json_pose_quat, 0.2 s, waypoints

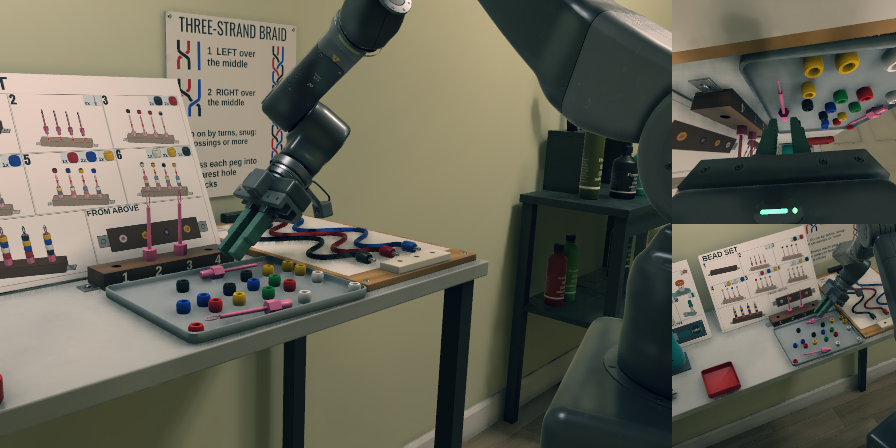R 656 -150 43, 23 67 -70, -95 32 0, 18. Camera 96 579 272, 47 -86 -20, -88 -48 3
{"arm": {"position": [0.656, -0.150, 0.043], "rotation": [0.314, -0.540, 0.749, 0.224], "gripper": 0.018}}

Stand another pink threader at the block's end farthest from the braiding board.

{"arm": {"position": [0.657, -0.151, 0.043]}}
